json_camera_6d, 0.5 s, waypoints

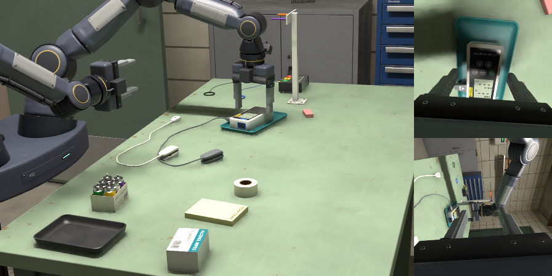R -184 -149 1661, 50 -30 81, -5 -95 -32, 57. L 130 -88 1911, 4 94 33, 80 16 -57, 91. Camera 1417, -5 -94 -33
{"right": {"position": [-0.184, -0.149, 1.661], "rotation": [-0.866, -0.116, 0.487, -0.054, -0.946, -0.320], "gripper": 0.057}, "left": {"position": [0.130, -0.088, 1.911], "rotation": [0.594, -0.291, 0.750, 0.803, 0.163, -0.573], "gripper": 0.091}}

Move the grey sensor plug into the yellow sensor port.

{"right": {"position": [-0.184, -0.149, 1.661], "rotation": [-0.868, -0.116, 0.483, -0.053, -0.945, -0.322], "gripper": 0.057}, "left": {"position": [0.125, -0.181, 1.878], "rotation": [0.595, -0.282, 0.752, 0.803, 0.160, -0.575], "gripper": 0.099}}
